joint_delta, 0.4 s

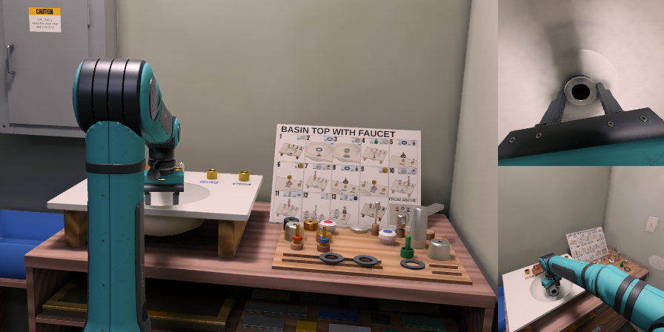R joints 0 -3 112 0 71 -7, 614 -3 872, 0 0 -100, -11 99 0, 57. Base. Camera -841 -192 1328, 98 -2 -21, -2 -100 3

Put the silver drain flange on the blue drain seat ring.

R503500501505498495510 B500500500
